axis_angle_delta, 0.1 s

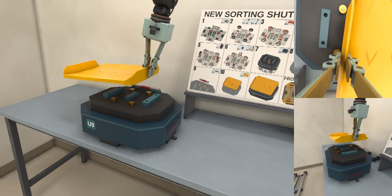R 939 -52 289, 1 21 -98, 0 98 21, 13. Base. Camera 52 -495 510, 84 42 -34, 46 -89 3

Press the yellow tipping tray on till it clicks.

position: -2.3 -4.7 0.0; rotation: 0.94 0.33 -0.10 2.1; gripper: 0.0
base: 0.0 0.0 0.0
